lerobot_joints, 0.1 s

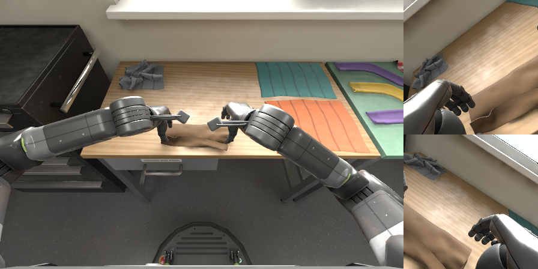R joints 40 31 -49 130 18 -92 61, 433 -78 882, 13 17 -98, 99 5 14, 70, tips 15 4 124, 21 89 125, 4 89 125, -12 90 122, -28 90 109. L joints 62 43 -71 125 35 -86 75, 436 115 854, -3 -7 -100, -100 2 3, 44, tips 15 -18 124, 21 -76 125, 4 -77 125, -13 -77 122, -28 -79 110. Torso joints 259. Base. Head 0 52. Camera 100 0 1336, 56 0 -83, 0 -100 0
{"right_j1.pos": 40.3, "right_j2.pos": 31.3, "right_j3.pos": -48.6, "right_j4.pos": 130.5, "right_j5.pos": 18.3, "right_j6.pos": -92.5, "right_j7.pos": 61.2, "right_grip.pos": 73, "right_thumb_x.pos": 14.8, "right_thumb_y.pos": 3.9, "right_thumb_z.pos": 124.4, "right_index_x.pos": 20.8, "right_index_y.pos": 89.0, "right_index_z.pos": 125.4, "right_middle_x.pos": 4.0, "right_middle_y.pos": 89.2, "right_middle_z.pos": 125.1, "right_ring_x.pos": -12.4, "right_ring_y.pos": 89.8, "right_ring_z.pos": 121.5, "right_little_x.pos": -27.6, "right_little_y.pos": 89.7, "right_little_z.pos": 109.1, "left_j1.pos": 62.0, "left_j2.pos": 42.8, "left_j3.pos": -71.3, "left_j4.pos": 125.0, "left_j5.pos": 35.3, "left_j6.pos": -86.4, "left_j7.pos": 75.2, "left_grip.pos": 46, "left_thumb_x.pos": 15.0, "left_thumb_y.pos": -17.7, "left_thumb_z.pos": 124.2, "left_index_x.pos": 21.2, "left_index_y.pos": -76.0, "left_index_z.pos": 125.3, "left_middle_x.pos": 4.1, "left_middle_y.pos": -76.8, "left_middle_z.pos": 125.1, "left_ring_x.pos": -12.6, "left_ring_y.pos": -77.4, "left_ring_z.pos": 121.9, "left_little_x.pos": -27.6, "left_little_y.pos": -78.6, "left_little_z.pos": 109.6, "t1.pos": 258.9, "forward.pos": 0.0, "left.pos": 0.0, "turn_left.pos": 0.0, "pan.pos": 0.0, "tilt.pos": 51.9}

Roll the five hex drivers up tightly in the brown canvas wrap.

{"right_j1.pos": 40.3, "right_j2.pos": 31.3, "right_j3.pos": -48.6, "right_j4.pos": 130.5, "right_j5.pos": 18.3, "right_j6.pos": -92.5, "right_j7.pos": 61.2, "right_grip.pos": 73, "right_thumb_x.pos": 14.8, "right_thumb_y.pos": 4.0, "right_thumb_z.pos": 124.4, "right_index_x.pos": 20.8, "right_index_y.pos": 89.2, "right_index_z.pos": 125.3, "right_middle_x.pos": 4.0, "right_middle_y.pos": 89.1, "right_middle_z.pos": 125.1, "right_ring_x.pos": -12.4, "right_ring_y.pos": 90.2, "right_ring_z.pos": 121.4, "right_little_x.pos": -28.0, "right_little_y.pos": 91.6, "right_little_z.pos": 108.3, "left_j1.pos": 61.9, "left_j2.pos": 41.6, "left_j3.pos": -71.7, "left_j4.pos": 123.1, "left_j5.pos": 36.3, "left_j6.pos": -87.1, "left_j7.pos": 74.8, "left_grip.pos": 45, "left_thumb_x.pos": 15.1, "left_thumb_y.pos": -16.9, "left_thumb_z.pos": 124.3, "left_index_x.pos": 21.2, "left_index_y.pos": -75.9, "left_index_z.pos": 125.4, "left_middle_x.pos": 4.1, "left_middle_y.pos": -76.4, "left_middle_z.pos": 125.1, "left_ring_x.pos": -12.6, "left_ring_y.pos": -77.2, "left_ring_z.pos": 121.8, "left_little_x.pos": -27.5, "left_little_y.pos": -78.5, "left_little_z.pos": 109.6, "t1.pos": 258.9, "forward.pos": -0.1, "left.pos": 0.0, "turn_left.pos": 0.0, "pan.pos": -0.1, "tilt.pos": 51.9}
